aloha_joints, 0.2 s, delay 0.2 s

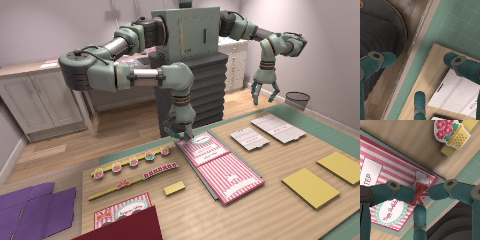R joints 80 52 -99 129 -136 97 51, 368 -227 42, 0 0 -100, -100 3 0, 22, tips 0 -16 132, 18 10 132, -17 10 133. L joints 61 51 -71 137 -149 124 86, 339 215 70, 0 0 -100, 67 74 0, 72, tips 0 44 147, 38 -22 147, -38 -22 147. Torso joints 377. Base. Camera 850 -472 459, -76 37 -53, 47 88 -6
[1.063, 0.889, -1.238, 2.387, -2.602, 2.169, 1.496, 0.50, 0.000, 0.044, 0.147, 0.038, -0.022, 0.147, -0.038, -0.022, 0.147, 1.388, 0.916, -1.727, 2.252, -2.366, 1.691, 0.883, 0.15, 0.000, -0.016, 0.132, 0.018, 0.010, 0.132, -0.017, 0.010, 0.133, 0.377, 0.000, 0.000, 0.000]

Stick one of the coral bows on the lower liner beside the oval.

[1.063, 0.889, -1.238, 2.387, -2.602, 2.169, 1.496, 0.51, 0.000, 0.044, 0.147, 0.038, -0.022, 0.147, -0.038, -0.022, 0.147, 1.345, 0.914, -1.730, 2.235, -2.398, 1.659, 0.907, 0.13, 0.000, -0.016, 0.132, 0.016, 0.010, 0.132, -0.014, 0.009, 0.132, 0.377, 0.000, 0.000, 0.000]
